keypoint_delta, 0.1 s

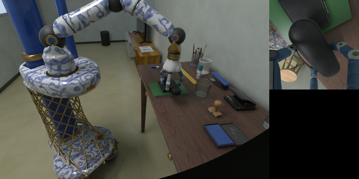R 179 417 674, -2 100 -3, 62 -1 -78, 74, tips 0 -46 146, 43 24 146, -34 19 146. Camera 501, -1 55 84, 100 1 0

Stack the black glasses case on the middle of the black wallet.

R502505548511500490488501510t501500500i481493497m512503498
